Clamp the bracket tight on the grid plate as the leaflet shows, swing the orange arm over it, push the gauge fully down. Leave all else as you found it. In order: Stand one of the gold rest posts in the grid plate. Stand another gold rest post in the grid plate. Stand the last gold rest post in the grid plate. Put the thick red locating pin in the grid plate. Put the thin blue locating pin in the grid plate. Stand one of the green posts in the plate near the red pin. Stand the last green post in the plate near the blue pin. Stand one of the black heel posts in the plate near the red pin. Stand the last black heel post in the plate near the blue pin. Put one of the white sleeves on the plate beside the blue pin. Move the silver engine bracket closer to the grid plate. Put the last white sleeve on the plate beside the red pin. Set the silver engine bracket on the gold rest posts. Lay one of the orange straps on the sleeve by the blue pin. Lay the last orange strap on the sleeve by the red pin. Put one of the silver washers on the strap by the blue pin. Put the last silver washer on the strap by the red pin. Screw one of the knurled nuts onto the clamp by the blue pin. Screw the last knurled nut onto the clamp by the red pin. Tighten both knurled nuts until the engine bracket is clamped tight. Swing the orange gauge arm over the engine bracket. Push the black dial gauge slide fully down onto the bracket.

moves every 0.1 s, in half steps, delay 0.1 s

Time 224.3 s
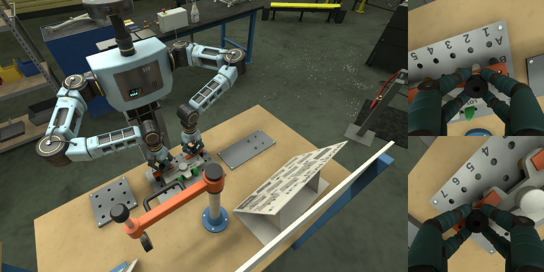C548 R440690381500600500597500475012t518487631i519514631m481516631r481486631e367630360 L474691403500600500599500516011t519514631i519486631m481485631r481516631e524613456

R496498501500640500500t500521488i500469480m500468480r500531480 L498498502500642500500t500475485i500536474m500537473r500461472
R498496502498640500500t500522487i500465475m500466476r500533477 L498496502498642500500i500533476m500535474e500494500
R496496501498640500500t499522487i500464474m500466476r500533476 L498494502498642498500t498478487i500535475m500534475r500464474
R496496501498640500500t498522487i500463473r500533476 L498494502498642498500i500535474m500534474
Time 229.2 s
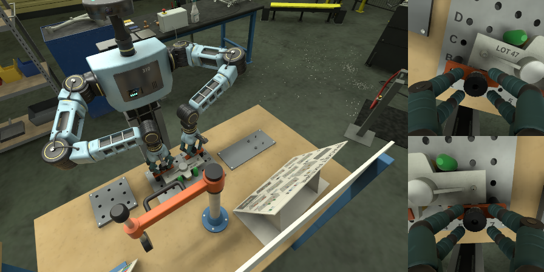C548 R440690381500600500419500442032t518476631i519524631m481524631r481476631e366637362 L474691403500600500446500416032t519524631i519476631m481476631r481524631e524612455

R500498502500360500500 L500500502500358500500
R500498500500360500500 L500498502500356500500
R498500502500360500500 L500498502500356500500
R500498502502360500500 L498498502500356500500
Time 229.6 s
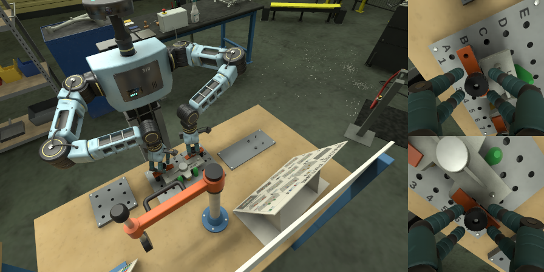C548 R440690381500600499488499401032t518476631i519524631m481524631r481476631e366634361 L474691403500600500526500403032t519524631i519476631m481476631r481524631e524612455

R500498502502360500500 L498500502500358500500e497500495
R500498502500360500500 L498500502500358500500
R498498500500358500500 L500500502500358500500
R498500502500358500500 L500498502500358500500
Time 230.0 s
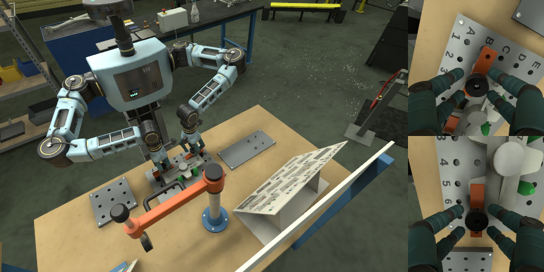C548 R440690381500600500564500423032t518476631i519524631m481524631r481476631e366632360 L474691403500600500589500455032t519524631i519476631m481476631r481524631e524612455

R500500502500360500500 L500498502498358500500
R500500502500384500500 L500498502498382500500
R500502502500428500500 L500500502500426502500
hold
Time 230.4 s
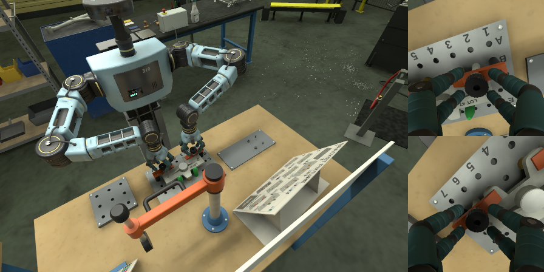C548 R440691381500600500600500492032t518476631i519524631m481524631r481476631e366630360 L474690403501600500594499533032t519524631i519476631m481476631r481524631e524613456

hold
hold
R498500502 L498498502
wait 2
Rt500511500i500488500m500488500r500512500 Lt500488500i500512500m500512500r500488500
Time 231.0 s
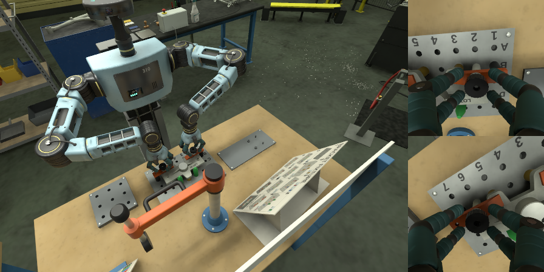C548 R440691381500600500600500506032t518476631i519524631m481524631r481476631e366630360 L474691403500600500589500546032t519524631i519476631m481476631r481524631e524613456

R500498502500508500500 L500500502500508498500e497490495
R500498502500546500500t500511500i500488500m500488500r500512500 L500500502498546498500t500488500i500512500m500512500r500488500
R500498502500590500500t500503499i500494498m500494498r500506498 L500498502500590500500t500493497i500512496m500512496r500488496
R498500502500622500500t500510495i500482491m500480490r500518491 L498498502500624500500t500486493i500523488m500523488r500475487
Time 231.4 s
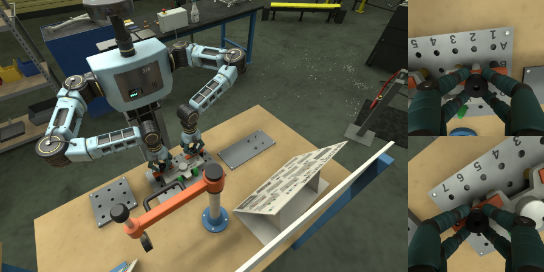C548 R440691381500600500600500499013t518486631i519515631m481516632r481486631e367630360 L474691403500600500592500540012t519513631i519485631m481485631r481515632e524612456

R498500502500634500500t500520489i500469480m500467479r500531480e500506502 L498498502500638500500t500479486i500533477m500534477r500465476
R498498502500638500500t500522487i500466476m500464475r500534476 L498498502500642498500t499482490i500528482m500529482r500470481
R496496501500640500500t500521487i500465474m500465474r500534474 L497496504500642498500
R496496501500642500500i500465474 L497494504500644498500t498483491i500530480m500529480r500469479
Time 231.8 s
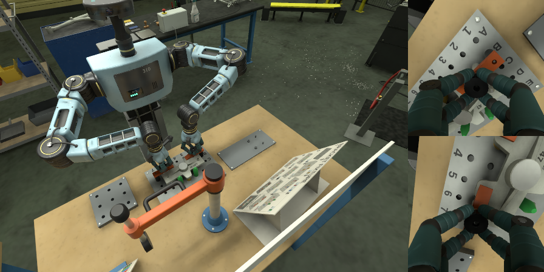C548 R440691381500600500573500432004t519490628i519510629m481509629r481491629e367632360 L474691402500600500594500466002t520508628i519490629m481491629r481510629e524612456

R495496503500642500500t499520488m500467474r500533475 L498494502500644500500t498482490i500531479m500530479r500468478e498494498
R495494503498640500500m500467475 L498494502500644500500i500531478
R497494504498640500500 L498494502498642500500
R497494504500640500500 L498494502498642500500
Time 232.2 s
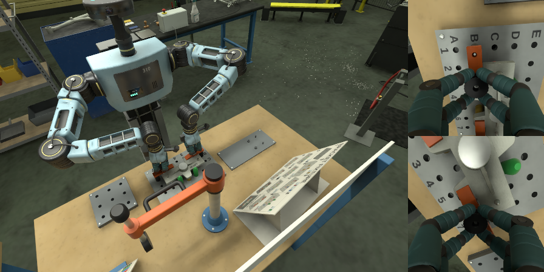C548 R440691381500600500500500400002t521492627i519510629m481508628r481491628e366634361 L474691403500600500538500407001t520508628i519490629m481491629r481510629e524612455

R498494502500640500500 L498494502498642498500
R498494502500640500500 L498494502498644498500t498483490i500530479m500529480r500469479e498496498
R498494502498640500500 L498494502500644498500
R498494502498642500500 L498494502500644500500
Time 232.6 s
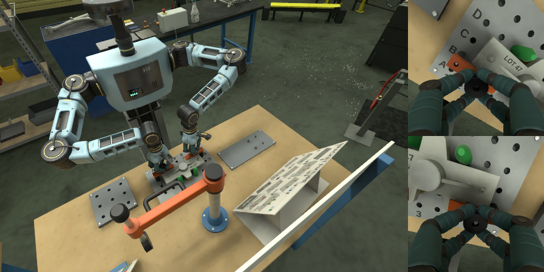C548 R440692381500600500434500425001t521492627i519510629m481507628r481491628e366637362 L474691403500600500467500406001t520508628i519490629m481491629r481510629e524612456

R498494502498642500500 L496494501500642500500
R498494502500642500500 L496494501500642500500e500496500
R498494500500640500500 L496494501498642500500
R496494499500640500500 L496494501498644500500
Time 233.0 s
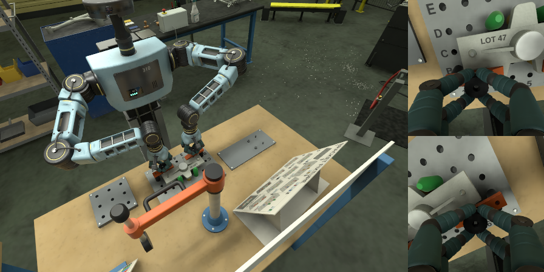C548 R440692381499600500400499508001t521493627i519510629m481507628r481491628e366640363 L474691403500600500404500471001t520508628i519490629m481491629r481510629e524612455

R496494499498640500500 L496494501500644500500
R496494499498640500500 L496494501500644498500e498492498
R496494499498640500500 L495494503500642498500
R496494499500640500500 L495494503500642500500
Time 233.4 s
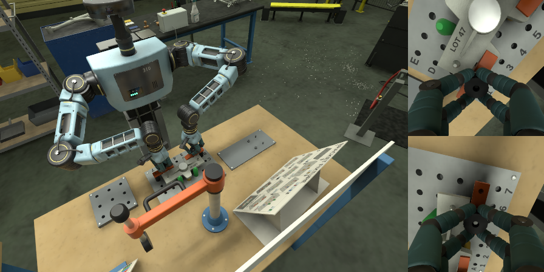C548 R440692381500600500437500578001t521493627i519510629m481508628r481491628e366644364 L474691402500600500415500552001t520508628i519490629m481491629r481510629e524611455

R496494499500642500500 L495494503500642500500
R496494499500642500500 L495494503500642500500
R494494501498642500500 L495494503500644500500e500496500
R494494501498640500500 L495494503500644500500
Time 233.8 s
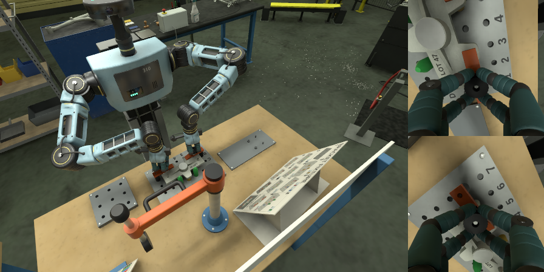C548 R440692381500600500504500600001t521493627i519510629m481508628r481491628e366648366 L474691402500600500471500596001t520508628i519490629m481491629r481510629e524611455

R494494501500632500500 L495494503500636498500
R494494501500594500500 L495492503500596498500
R494494501500552500500
L497492504500518500500
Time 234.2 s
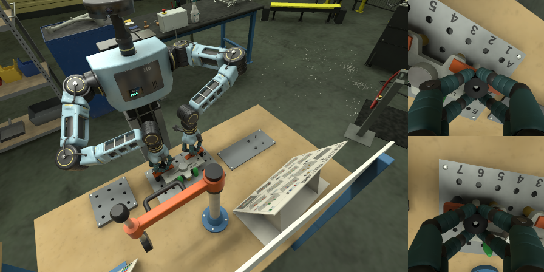C548 R440692381500600500578500563001t521493627i519510629m481508628r481491628e366652368 L474691402500600499554500584001t520508628i519490629m481491629r481510629e523611455

hold
hold
hold
R495498503500500500500 L495498503
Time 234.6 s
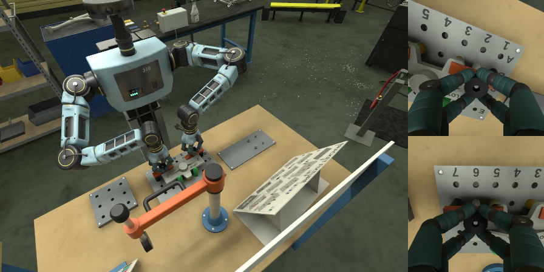C548 R440692381500600500583500555001t521493627i519510629m481508628r481491628e366652369 L474691402500600499561500579001t520508628i519490629m481491629r481510629e523611455

hold
hold
L497498504500500500500
R498498502500500500500 L498498502
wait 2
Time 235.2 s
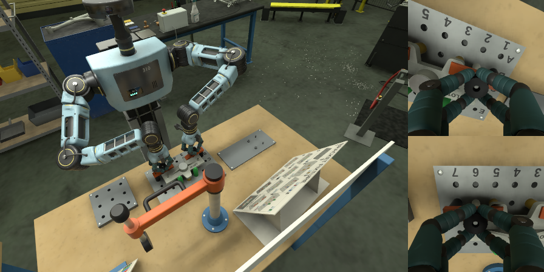C548 R440692381500600500584500555001t521493627i519510629m481507628r481491628e366652369 L474691402500600499561501579001t520508628i519490629m481492629r481510629e523611455

hold
hold
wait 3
R496496501500452500500t498517489 L497496504500454500500t499484491i500529481m500528481r500470480
R494494501500406500500t499511494i500474483m500476484r500525484 L497492504500406500500t499490494i500522487m500521487r500477486
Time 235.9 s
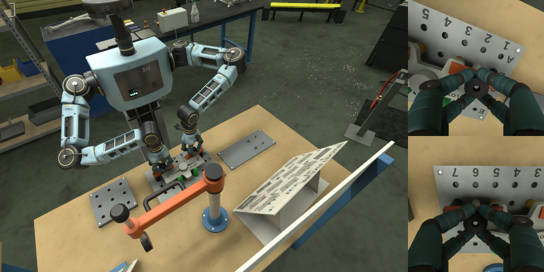C548 R440692381500600500583500556001t521493627i519510629m481507628r481491628e366652369 L474691402500600499560500580001t520508628i519490629m481492629r481510629e523611455

R494492501500372500500t499497501i500494496m500496497r500506497 L497492504500372500500t498503500i500504497m500502497r500496496
R494492501498362500500t499485504i500511502m500514502r500488502 L497492504500360500500t498514503i500488502m500487502r500511501
R494494501498360500500t499483504i500514502m500517503r500485502 L495494503500358500500t498516503i500485502m500484502r500514502e498498498
R493494503498358500500t499483504i500514502m500518503r500483503 L495494503500356500500t499516503i500484502m500484502r500515502
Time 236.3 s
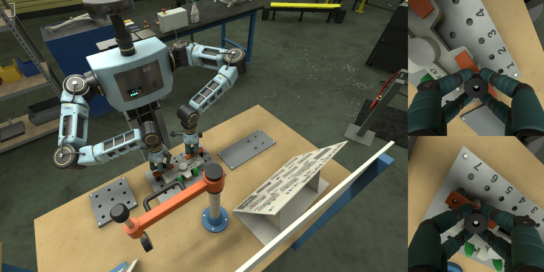C548 R440691381500600500537500593008t521489628i519513629m481510629r481489629e366649367 L474691402500600500504500600007t520512628i519488629m481489629r481512629e524612455

R496498501500358500500t498492502m500513502r500489502 L497498504498356500500t499508501r500511501
R500498500500360500500t498498500i500503500m500504500r500497500 L500500502498356502500t500502500i500497500m500497500r500504500
R502500500500360500500t499502500m500499500r500501500 L502500500498358502500t500498500i500501500r500499500
R500498502500360500500 L500498502500358502500m500502500r500498500e500500500
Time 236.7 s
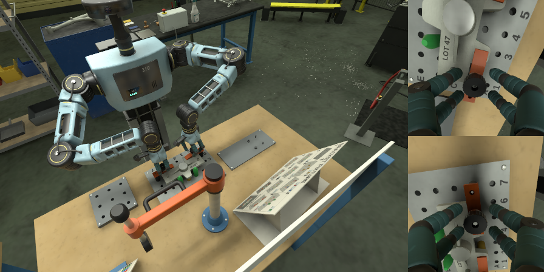C548 R440691381500600500457500590036t519474632i519526631m481527631r481474631e365644364 L474691403501600500428501570036t519526631i519474631m481474631r481526631e524612455

R500498502500360500500t500501500i500499500 L500498502500358500500
R498498502500360500500 L498498502500358500500
R498498502500360500500 L498498502500358500500
R498498502500360500500 L500498502500358500500
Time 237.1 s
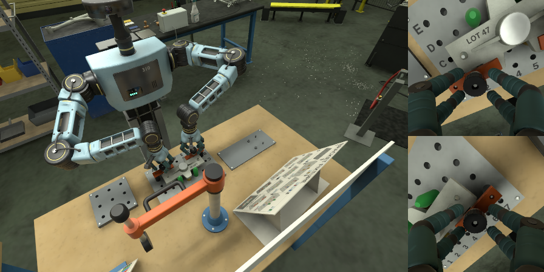C548 R440691381500600500404500530033t519476631i519525631m481525631r481476631e366640363 L474691403500600500400500494032t519524631i519476631m481476631r481524631e524612456

R500498502500360500500 L500500502500356500500e498500498
R500498502500360500500 L500500502500356500500
R498498502500360500500 L498500502500358500500
R498498502500360498500 L498498502500358500500
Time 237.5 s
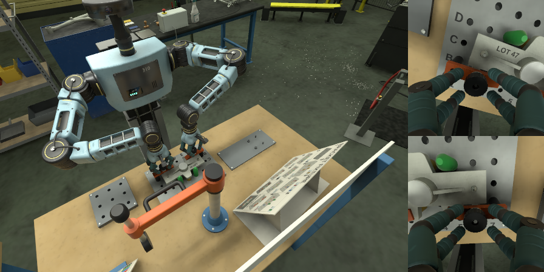C548 R440691381499600500419499442033t519476631i519524631m481524631r481476631e366637362 L474691403500600500446500416032t519524631i519476631m481476631r481524631e524613456

R498500502500360498500 L498498502500358500500
R500500502500360500500 L500498502500358500500e498502498
R500498502500360500500 L500500502500358500500
R500498502500360500500 L500500502500358500500
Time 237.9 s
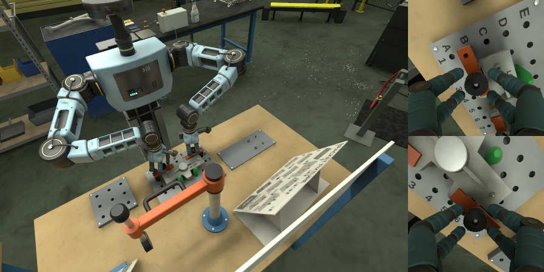C548 R440691381500600500477500403033t519476631i519524631m481524631r481476631e366634361 L474691402500600500516500401032t519524631i519476631m481476631r481524631e524613456

R500498502500360500500 L500500502500356500500
R498500502500360500500 L500498502500356500500
R500498502500360500500 L498498502500356500500e498500498
R500498502500360500500 L498498502500358500500
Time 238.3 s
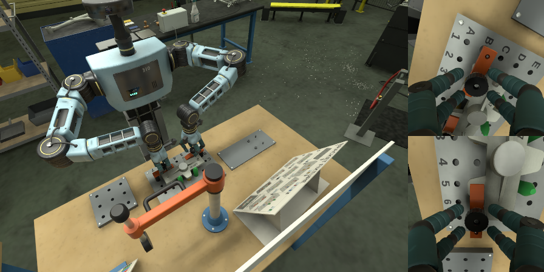C548 R440691381500600500556500417033t519476631i519524631m481524631r481476631e366632360 L474691402500600500584500446032t519524631i519476631m481476631r481524631e524614456

R500498502500360500500 L498498502500358500500
R498498502500366500500 L500500502500366500500
R498500502500404502500 L500502502498404500500
L500504502498448500500
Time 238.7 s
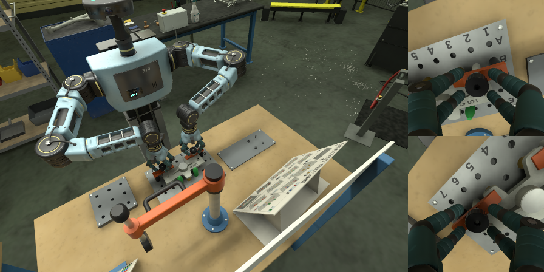C548 R440691381500600500599500484033t519476631i519524631m481524631r481476631e366630360 L474690402500600500597500525032t519524631i519476631m481476631r481524631e524614456

R500498502500482500500
hold
hold
hold
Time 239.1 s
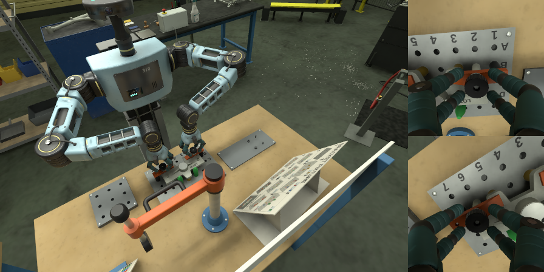C548 R440691381500600500600500506033t519476631i519524631m481524631r481476631e367629360 L474691402501600499589500546032t519524631i519476631m481476631r481524631e524615456

R498500500500502500500t500506500i500495500m500494500r500506500 Lt500494500i500506500m500505500r500495500
R498500500500510500500t500513500i500488500m500488500r500512500 L500500502500510500500t500488500i500512500m500511500r500489500
R500500502500546500500m500488500r500512500 L500500502500548500500t500488500m500511500r500489500
R500498502500588500500t500506500i500490500m500494500r500506500 L500500502500590500500t500495500i500507500m500510500r500490500
R500498502500622500500t500504500i500501500m500497500r500505500e502504502 L498498502500622500500t500500499i500505500m500504500r500495500e498492498
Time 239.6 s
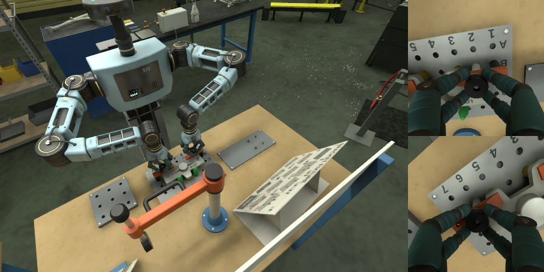C548 R440691381500600500600500492013t519487631i519516631m481515632r481486631e366630360 L474691403500600499594500533012t519514631i519485631m481485631r481516631e524615456

R498500502500636500500t500509496i500489495m500486494r500512495 L498498502500636500500t500494497i500508497m500507497r500492497
R498500502500640500500t500517492i500479489m500475487r500523488 L498498502500642498500t500483492i500523488m500521489r500478488
R498500502500640500500t500518490i500473486m500472485r500525486 L498498502500644498500t500475487i500534478m500532479r500466478
R498498500500640500500t499516492i500477488m500476487r500521488 L498498502500644498500t499477487i500534477m500532479r500465477
